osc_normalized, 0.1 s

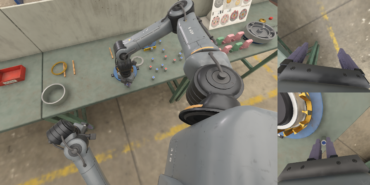R 367 -426 39, 1 0 -100, -99 10 -1, 19. L 462 -35 85, 0 0 -100, 0 100 0, 94. Base. Head -73 64. Camera 178 -59 738, 12 -42 -90, -96 -29 0

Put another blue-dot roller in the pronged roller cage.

[0.001, 0.000, 0.045, 0.000, 0.000, 0.000, 0.82, 0.000, 0.000, 0.000, 0.000, 0.000, 0.000, -1.00, 0.000, 0.000, 0.000, 0.000, 0.000]
